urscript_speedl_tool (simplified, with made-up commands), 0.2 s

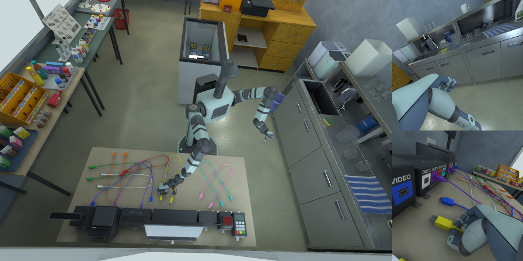R -90 1338 319, -11 87 -48, -97 0 23, 0, tips 15 29 91, 16 45 92, 6 37 62, -8 34 55. L 747 1201 750, 20 91 -37, -87 0 -49, 81, tips 13 10 103, 18 -89 104, 3 -89 105, -11 -90 102. Base. Camera 1336, 10 83 55, 99 -12 0

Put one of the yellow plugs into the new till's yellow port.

right: speedl(in_tool([0.001, -0.002, 0.000, 0.00, 0.00, 0.00]), a=5)
right: rq_move(255)
right: set_thumb([0.005, 0.033, -0.014])
right: set_index([0.006, -0.031, -0.018])
right: set_middle([0.000, -0.001, -0.010])
right: set_ring([0.000, 0.000, -0.005])
left: speedl(in_tool([0.000, 0.000, 0.000, 0.00, 0.00, 0.00]), a=5)
left: rq_move(0)
left: set_thumb([0.000, 0.000, 0.000])
left: set_index([0.000, 0.000, 0.000])
left: set_middle([0.000, 0.000, 0.000])
left: set_ring([0.000, 0.000, 0.000])
set_base([0.000, 0.000, 0.00])
